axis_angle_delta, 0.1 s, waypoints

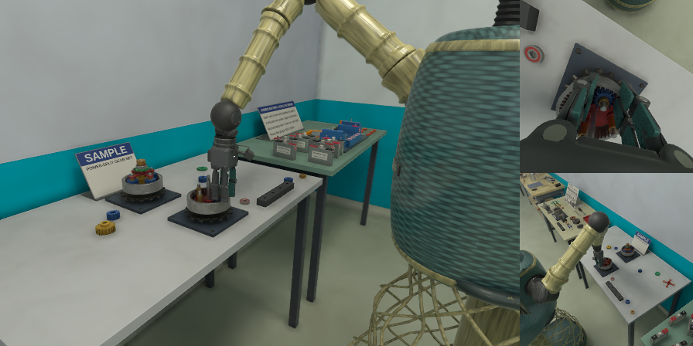R 641 -144 98, 3 1 -100, 17 99 2, 36. Base. Camera 385 744 483, 15 -93 -33, -98 -17 3

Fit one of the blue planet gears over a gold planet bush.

position: 0.0 0.0 -0.1; rotation: 0.20 0.94 0.28 0.3; gripper: 0.0
base: -0.1 0.0 -0.1
